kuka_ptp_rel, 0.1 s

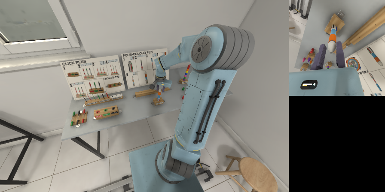R joints 36 18 31 115 -27 60 25, 469 -75 143, -1 0 -100, 64 77 0, 29. Torso joints 383. Camera 16 162 610, 65 -19 -73, -28 -96 0

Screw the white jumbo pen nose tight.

PTP_REL {A1 2.03, A2 0.08, A3 2.17, A4 0.47, A5 -0.18, A6 -0.13, A7 -10.97}
